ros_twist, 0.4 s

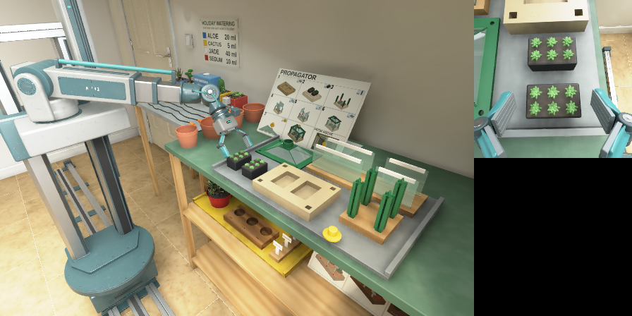R 560 435 887, 64 0 -77, 1 -100 0, 96. Base. Camera 1199 -114 1343, -67 56 -49, 66 75 -4

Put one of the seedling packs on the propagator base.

twist: {linear: {x: 0.000, y: 0.000, z: -0.040}, angular: {x: 0.00, y: 0.00, z: 0.00}}
gripper: {position: 0.096}
cmd_vel: {linear: {x: 0.000, y: 0.000}, angular: {z: 0.000}}
